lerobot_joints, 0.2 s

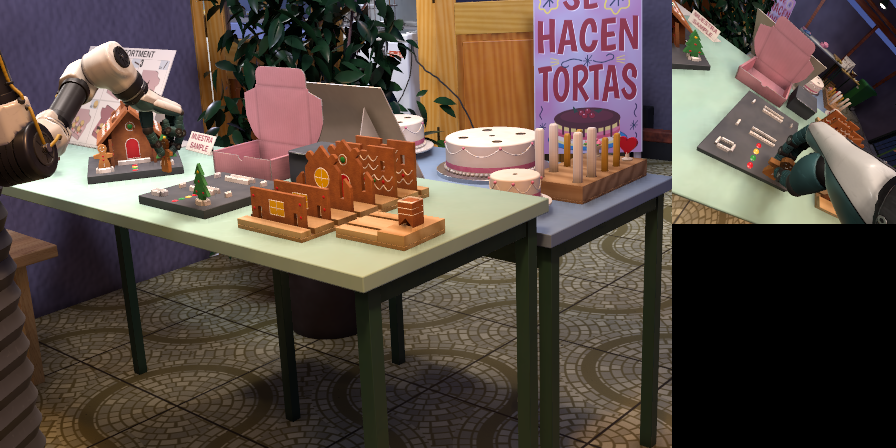R joints -4 11 116 -12 -80 39, 410 -332 138, 5 0 -100, 81 -58 4, 3, tips 15 39 124, 23 57 125, 6 56 125, -10 40 60, -21 38 54. Torso joints 454. Base. Camera -1404 -1133 536, 93 23 -29, 22 -97 -7
{"j1.pos": -3.7, "j2.pos": 11.1, "j3.pos": 116.1, "j4.pos": -12.1, "j5.pos": -80.3, "j6.pos": 38.7, "grip.pos": 3, "thumb_x.pos": 15.2, "thumb_y.pos": 38.8, "thumb_z.pos": 123.7, "index_x.pos": 23.3, "index_y.pos": 56.6, "index_z.pos": 125.1, "middle_x.pos": 6.0, "middle_y.pos": 56.3, "middle_z.pos": 124.9, "ring_x.pos": -9.9, "ring_y.pos": 39.8, "ring_z.pos": 60.2, "little_x.pos": -20.6, "little_y.pos": 38.0, "little_z.pos": 54.1, "t1.pos": 454.2, "forward.pos": 0.0, "left.pos": 0.0, "turn_left.pos": 0.0}

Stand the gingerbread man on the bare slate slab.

{"j1.pos": -3.9, "j2.pos": 11.3, "j3.pos": 116.1, "j4.pos": -11.9, "j5.pos": -80.2, "j6.pos": 38.8, "grip.pos": 0, "thumb_x.pos": 17.2, "thumb_y.pos": 58.6, "thumb_z.pos": 115.6, "index_x.pos": 21.6, "index_y.pos": 47.1, "index_z.pos": 121.3, "middle_x.pos": 5.3, "middle_y.pos": 46.8, "middle_z.pos": 120.2, "ring_x.pos": -10.2, "ring_y.pos": 40.1, "ring_z.pos": 60.0, "little_x.pos": -20.0, "little_y.pos": 37.8, "little_z.pos": 54.0, "t1.pos": 454.2, "forward.pos": 29.2, "left.pos": 31.2, "turn_left.pos": -1.7}
